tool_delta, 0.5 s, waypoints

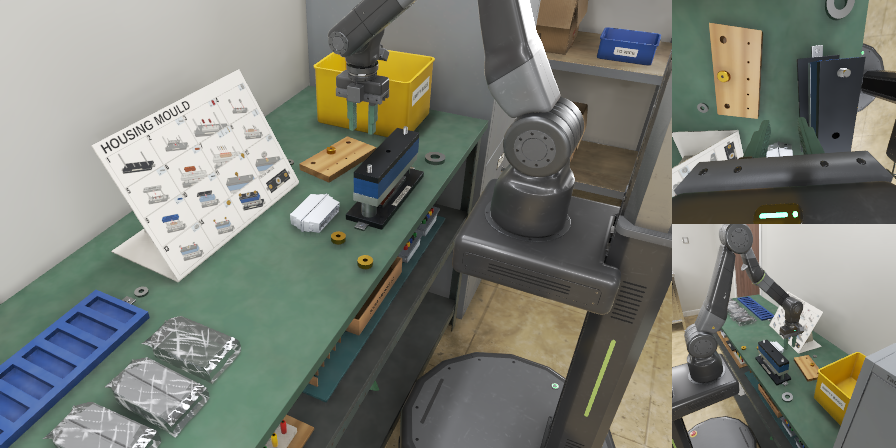R 48 611 1225, 1 100 0, 88 -1 -48, 38. Base. Camera 761, -1 59 81, 100 2 0

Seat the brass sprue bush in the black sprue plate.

R568377594500500500500 B500500500
